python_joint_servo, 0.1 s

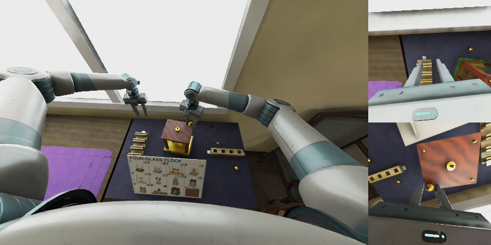R joints 66 16 -82 93 -114 92 101, 575 -6 1004, 0 0 -100, 44 90 0, 37. L joints 85 42 -113 82 90 -63 -132, 657 332 977, 0 0 -100, 11 -99 0, 46. Torso joints 921. Base. Camera 131 7 1636, 58 4 -81, 7 -100 0
right.servo_j([1.144, 0.277, -1.432, 1.629, -1.983, 1.605, 1.765])
right.gripper.move(0.037)
left.servo_j([1.480, 0.735, -1.978, 1.439, 1.565, -1.097, -2.313])
left.gripper.move(0.046)
torso.move(0.921)
base.move(0.000, 0.000, 0.000)

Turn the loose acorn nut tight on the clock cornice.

right.servo_j([1.193, 0.282, -1.503, 1.630, -1.939, 1.552, 1.222])
